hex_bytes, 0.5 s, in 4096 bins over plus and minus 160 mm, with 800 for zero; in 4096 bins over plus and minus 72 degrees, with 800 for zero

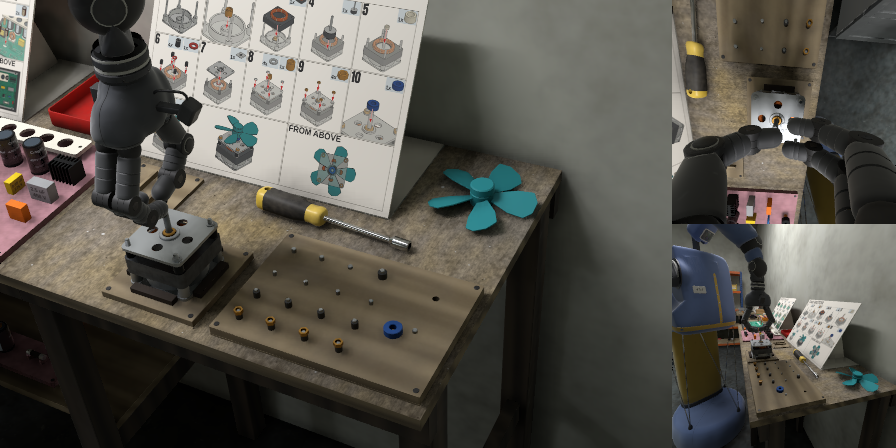R -260 657 894, 0 100 -1, -45 0 -89, 2, tips 0 -13 158, 15 13 160, -15 9 159. Camera 766, -5 62 79, 100 7 0

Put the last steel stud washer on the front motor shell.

5CB9318CF8007F96BAFFF800800800800800800800800800
